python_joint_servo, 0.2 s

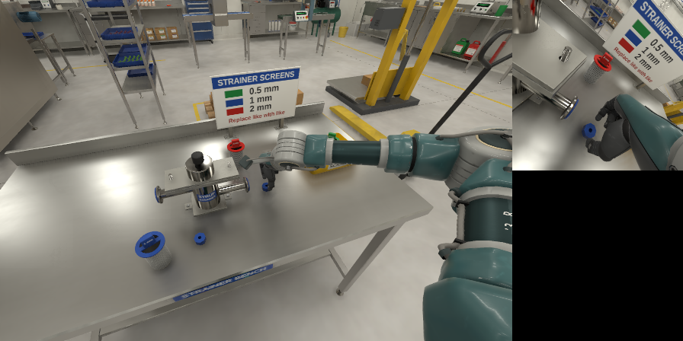R joints 96 59 -108 111 -126 59 -114, 567 -208 38, 0 0 -100, 100 -3 0, 23, tips 15 21 124, 15 73 125, 6 44 75, -10 40 66, -21 39 59. Torso joints 668. Base. Camera 132 -30 515, 70 -23 -68, -31 -95 0
arm.servo_j([1.684, 1.034, -1.877, 1.938, -2.195, 1.022, -1.985])
arm.gripper.move(0.023)
arm.move_thumb(0.015, 0.021, 0.124)
arm.move_index(0.015, 0.073, 0.125)
arm.move_middle(0.006, 0.044, 0.075)
arm.move_ring(-0.010, 0.040, 0.066)
arm.move_little(-0.021, 0.039, 0.059)
torso.move(0.668)
base.move(0.000, 0.000, 0.000)

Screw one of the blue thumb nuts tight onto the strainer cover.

arm.servo_j([1.649, 1.034, -1.884, 1.926, -2.225, 0.978, -1.988])
arm.move_thumb(0.015, 0.020, 0.124)
arm.move_ring(-0.010, 0.040, 0.065)
